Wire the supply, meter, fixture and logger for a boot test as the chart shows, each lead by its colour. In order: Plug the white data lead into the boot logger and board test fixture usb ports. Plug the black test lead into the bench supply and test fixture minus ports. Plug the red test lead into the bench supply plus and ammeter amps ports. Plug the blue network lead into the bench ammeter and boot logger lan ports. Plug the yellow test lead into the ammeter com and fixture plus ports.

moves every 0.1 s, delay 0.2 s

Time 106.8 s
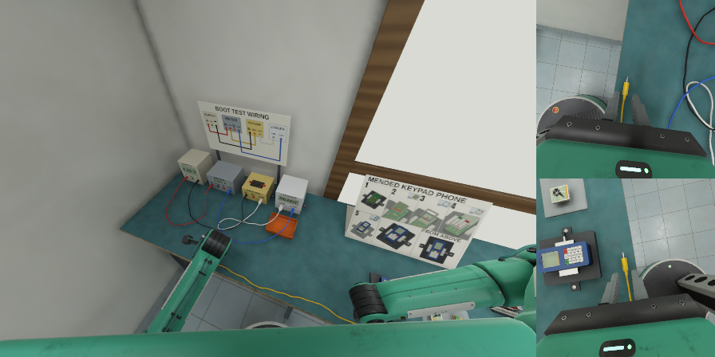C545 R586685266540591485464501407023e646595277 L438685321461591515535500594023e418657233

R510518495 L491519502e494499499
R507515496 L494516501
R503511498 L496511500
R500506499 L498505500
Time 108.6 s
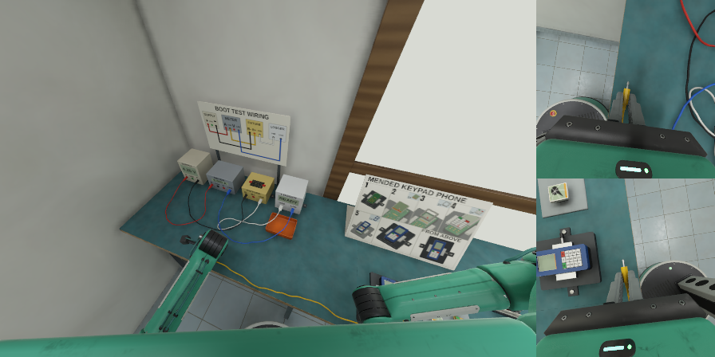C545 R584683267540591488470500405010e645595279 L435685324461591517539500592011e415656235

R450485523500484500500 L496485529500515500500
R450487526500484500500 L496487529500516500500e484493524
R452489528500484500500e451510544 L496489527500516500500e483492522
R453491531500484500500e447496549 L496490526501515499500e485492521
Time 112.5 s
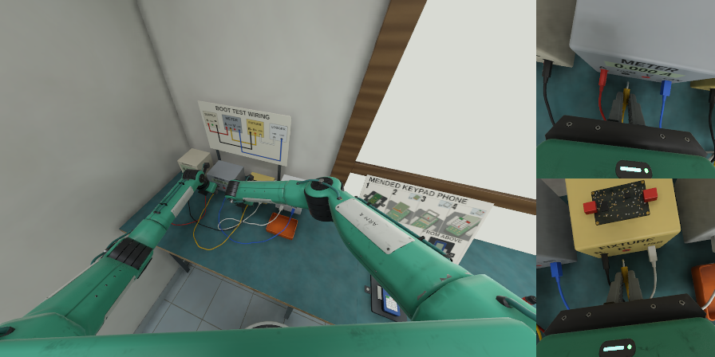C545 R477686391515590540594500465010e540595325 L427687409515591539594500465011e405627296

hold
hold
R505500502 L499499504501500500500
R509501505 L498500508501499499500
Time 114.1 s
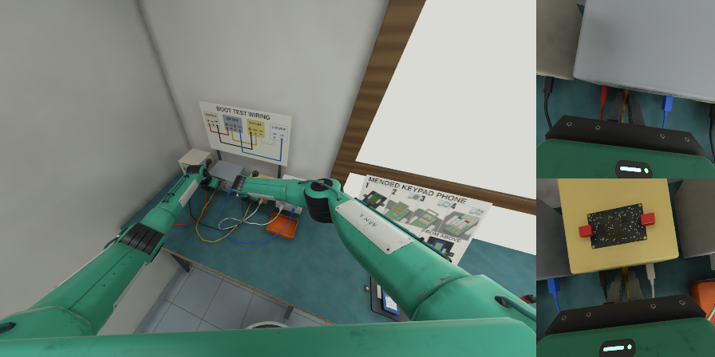C544 R483687400514591539594500465010e540597327 L429687419515591539594499465011e413621307

hold
R508501512 L505499511
R507501509 L504499508
R506501505 L503499504
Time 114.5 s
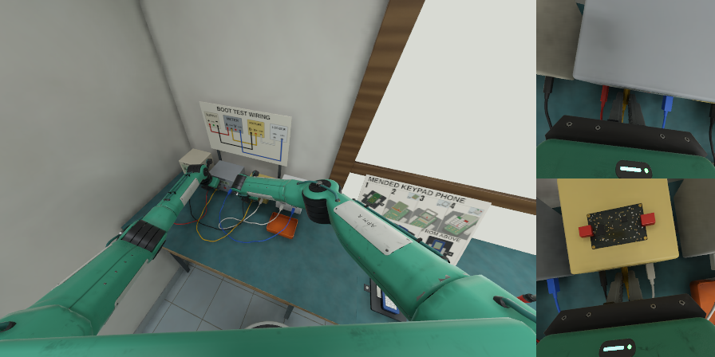C544 R483687400514591538594500465010e539597327 L429687419515591538594499465011e414620308

R505501502 L502499501
R504501500 L502499499
R504500499 L502499499502500500500
hold
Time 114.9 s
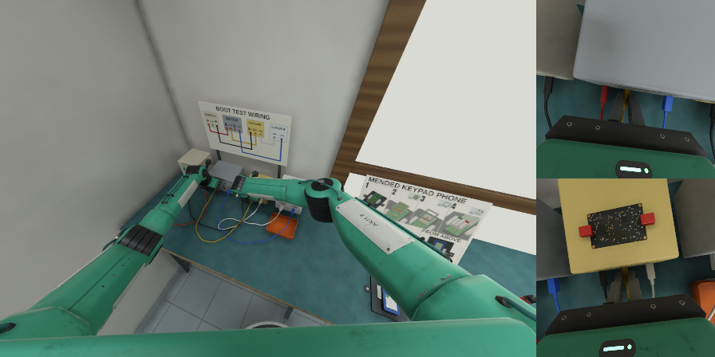C545 R482686398514591540594501465010e541596326 L428687416515591539594500466011e411622303

hold
R505500501500501500510 L503499500501500500510
hold
L502499500
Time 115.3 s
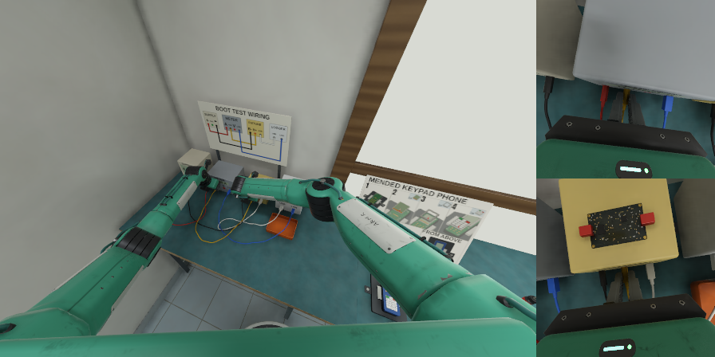C545 R482686398514591540594501465014e542596325 L428687416515590541594500466017e410623302

R501498498 L500497499
R499491495 L499491495
R498484491 L497484490
R495477482 L494477481
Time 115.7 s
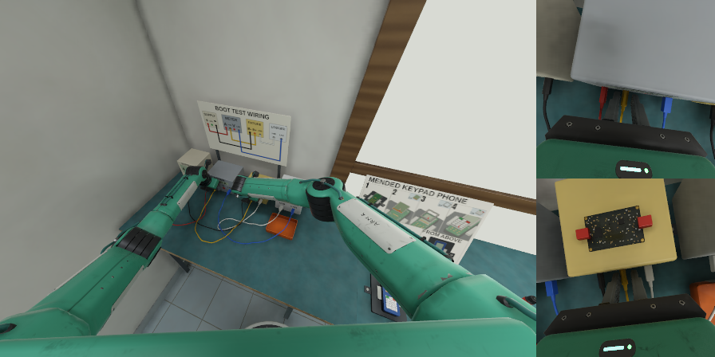C545 R482686397514591540594501465020e542595325 L428686416515590541594500465021e409623301

R492474472500500500507 L491474473500500500507
R491474463 L485474466
R492475458500500499511 L481474463499500499517e465503473
R496474457 L477474464
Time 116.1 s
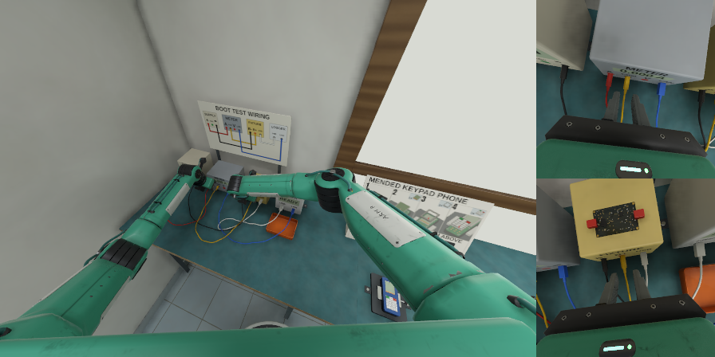C545 R479676387514591540594501465027e548589329 L424676406514590541594501466028e398627291

R499474457499500500514 L475472468499501500514
R502472459 L473471470
R504472459500500500512 L473471471499501500512
R504473461 L474472473
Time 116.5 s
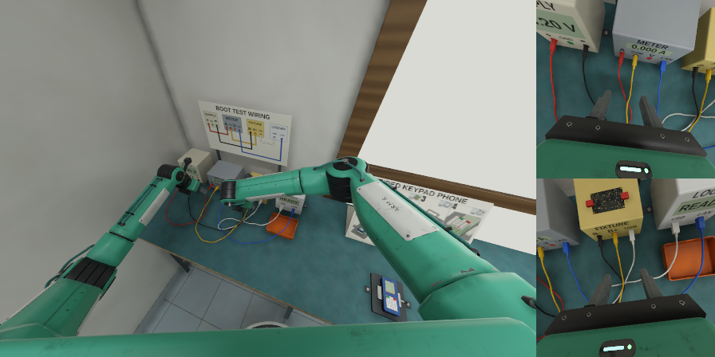C545 R478664369514591540594501465053e555582332 L413664392515590540594500465053e383626280

R503476465499500500505 L477474476499500500505
R503481473499501500500 L482480481
R502487482 L488487488
R501494491 L495494494
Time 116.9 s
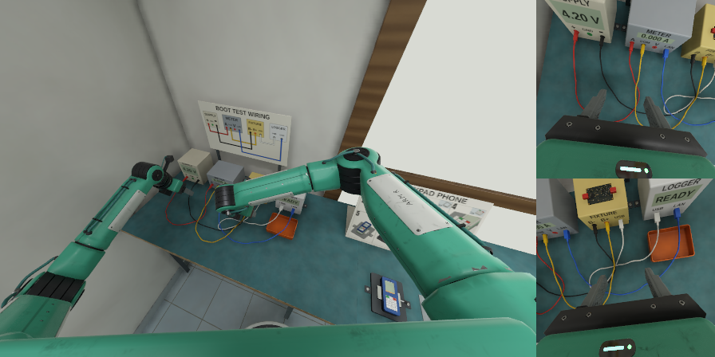C545 R479654355514591540594501465070e559576334 L403654382515591540594500465070e373622272

R501498496
hold
hold
R501499499
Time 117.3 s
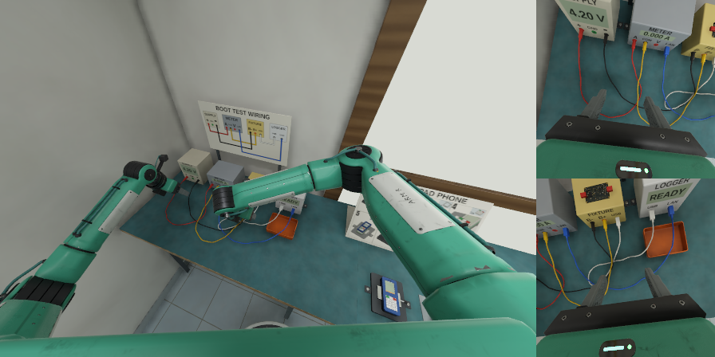C545 R479653352515591540594500465070e559576333 L402653381515591539594500465070e371621271

hold
hold
hold
hold
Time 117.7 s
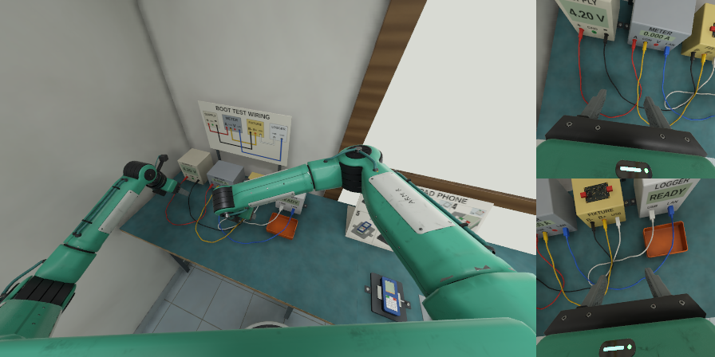C545 R479653352515591540594500465070e559576334 L402653381515591539594500465070e371621271

hold
hold
hold
hold
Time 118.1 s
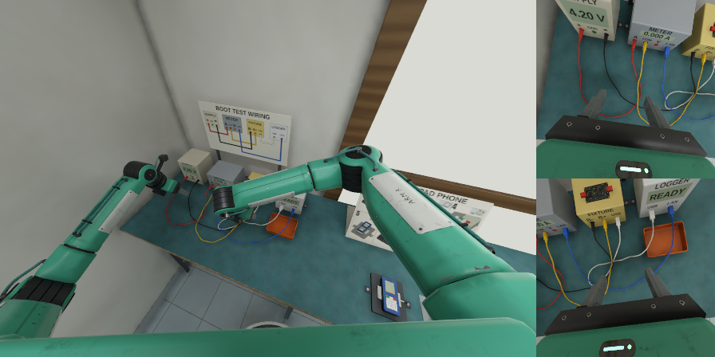C545 R479653352515591540594500465070e559576333 L402653381515591539594500465070e371621271

done
